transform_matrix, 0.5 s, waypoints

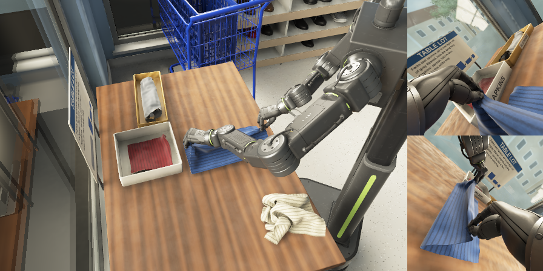R 346 117 906, 16 8 -98, 87 45 19, 0, tips 14 39 103, 19 43 106, 3 36 104, -10 38 103, -23 40 92. L 584 315 912, 45 2 -89, -89 -4 -45, 0, tips 16 -33 106, 19 -44 106, 4 -38 104, -11 -38 102, -24 -40 92. Base. Camera 124 1065 1906, 31 -60 -74, -90 -43 -3
right matrix: -0.460 0.872 0.165 0.346 0.888 0.452 0.085 0.117 -0.001 0.185 -0.983 0.906; gripper: 0.000; thumb: 0.014 0.039 0.103; index: 0.019 0.043 0.106; middle: 0.003 0.036 0.104; ring: -0.010 0.038 0.103; little: -0.023 0.040 0.092
left matrix: 0.041 -0.890 0.454 0.584 -0.999 -0.038 0.016 0.315 0.004 -0.454 -0.891 0.912; gripper: 0.000; thumb: 0.016 -0.033 0.106; index: 0.019 -0.044 0.106; middle: 0.004 -0.038 0.104; ring: -0.011 -0.038 0.102; little: -0.024 -0.040 0.092
base: 0.000 0.000 0.000

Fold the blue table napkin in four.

right matrix: -0.292 0.941 0.172 0.376 0.956 0.289 0.045 0.082 -0.007 0.178 -0.984 0.881; thumb: 0.015 0.056 0.095; index: 0.016 0.026 0.099; middle: 0.004 0.032 0.101; ring: -0.010 0.039 0.102
left matrix: 0.094 -0.881 0.465 0.614 -0.996 -0.083 0.045 0.280 -0.001 -0.467 -0.884 0.886; thumb: 0.015 -0.058 0.094; index: 0.016 -0.028 0.099; middle: 0.004 -0.034 0.102; little: -0.023 -0.040 0.092
base: 0.000 0.000 -0.001
